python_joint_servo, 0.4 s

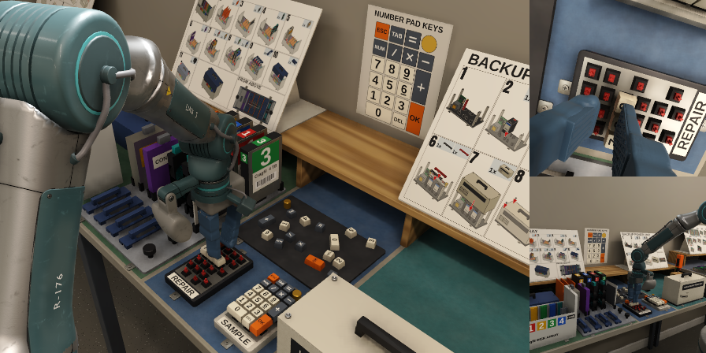R joints -32 23 111 0 46 -63, 445 264 49, 0 1 -100, -100 -8 0, 18. Torso joints 41. Base. Camera 72 -344 699, 52 64 -57, 78 -63 0
arm.servo_j([-0.564, 0.394, 1.937, 0.007, 0.809, -1.093])
arm.gripper.move(0.018)
torso.move(0.041)
base.move(0.000, 0.000, 0.000)

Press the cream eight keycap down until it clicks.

arm.servo_j([-0.547, 0.379, 1.918, 0.012, 0.857, -1.061])
arm.gripper.move(0.021)
